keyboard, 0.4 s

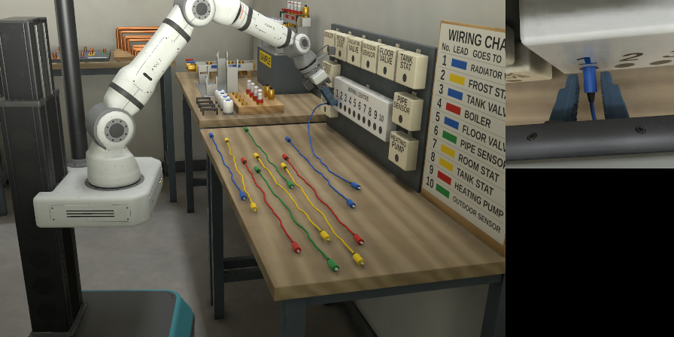R 263 396 1793, 55 83 12, 21 0 -98, 23. Base. Camera 526, 0 33 94, 100 0 0

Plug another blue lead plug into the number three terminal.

> a26 r26 s7 q5
